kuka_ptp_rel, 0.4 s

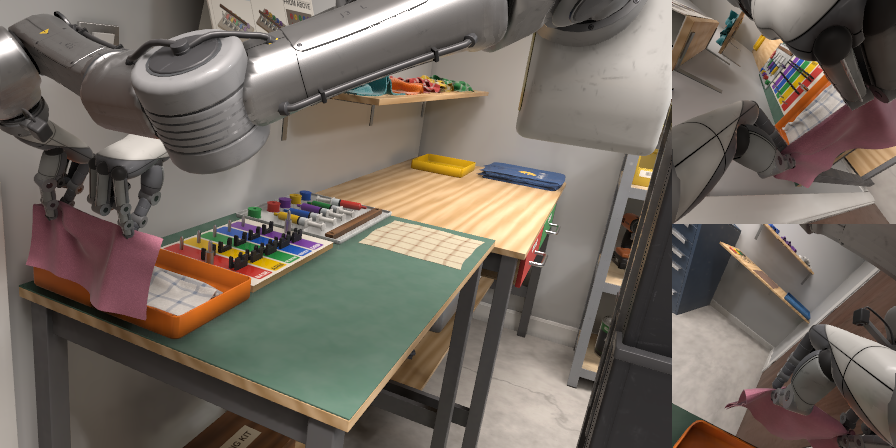R joints 90 -7 -120 48 13 16 87, 575 360 168, 7 20 -98, 0 98 21, 0, tips 15 26 133, 21 36 128, 7 48 67, -11 47 60. L joints 44 46 -29 73 90 -75 -78, 719 335 165, 22 0 -97, 0 100 0, 0, tips 16 -38 135, 18 -54 135, 7 -48 68, -11 -47 60. Torso joints 857. Base. Camera 12 886 434, 40 -87 -29, -89 -45 11

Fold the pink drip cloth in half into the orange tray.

R: PTP_REL {A1 -0.34, A2 -0.22, A3 -0.15, A4 -0.56, A5 0.06, A6 0.24, A7 -0.18}
R: GRIP(0.0)
L: PTP_REL {A1 0.05, A2 -0.21, A3 -0.05, A4 -0.56, A5 -0.03, A6 0.08, A7 -0.43}
